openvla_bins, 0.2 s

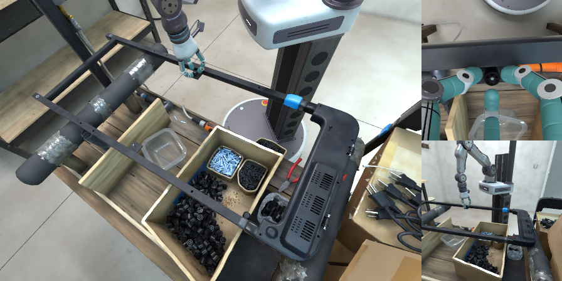R -56 -232 674, 22 43 88, 43 76 -48, 21, tips 0 -17 123, 15 9 123, -15 9 123. Camera 659, -11 -48 -87

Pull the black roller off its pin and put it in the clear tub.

128 130 132 128 128 128 46 128 128 128 128 128 128 128 128 128
